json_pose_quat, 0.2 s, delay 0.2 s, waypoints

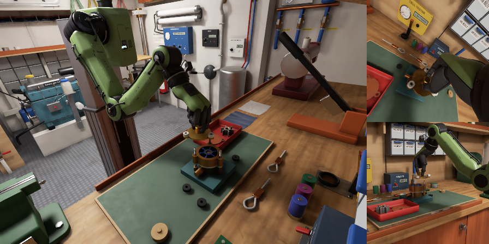R 588 -262 1064, -1 0 -100, 93 -37 -1, 7, tips 15 32 124, 17 63 126, 7 45 63, -10 43 56. Camera 772 -700 1347, -41 77 -48, 90 44 -6
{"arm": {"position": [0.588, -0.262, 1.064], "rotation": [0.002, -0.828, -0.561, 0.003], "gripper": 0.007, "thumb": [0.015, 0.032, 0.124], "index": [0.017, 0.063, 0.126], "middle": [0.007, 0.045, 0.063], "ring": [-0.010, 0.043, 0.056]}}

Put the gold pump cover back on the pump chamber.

{"arm": {"position": [0.626, -0.279, 1.054], "rotation": [-0.003, -0.831, -0.556, 0.001], "gripper": 0.000, "thumb": [0.017, 0.048, 0.118], "index": [0.018, 0.046, 0.120]}}
